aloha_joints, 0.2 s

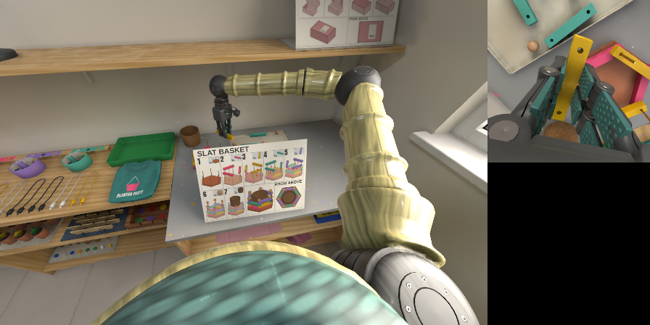R joints 104 40 73 95 -80 -82 18, 798 -170 144, -1 0 -100, -57 82 0, 17. Torso joints 583. Base. Head -20 47. Camera 126 -28 651, 64 -23 -73, -34 -94 0
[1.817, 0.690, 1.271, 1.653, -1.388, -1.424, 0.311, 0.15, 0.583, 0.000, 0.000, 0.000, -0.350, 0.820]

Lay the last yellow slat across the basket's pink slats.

[1.799, 0.613, 1.287, 1.593, -1.380, -1.418, 0.190, 0.00, 0.583, 0.000, 0.000, 0.000, -0.349, 0.820]
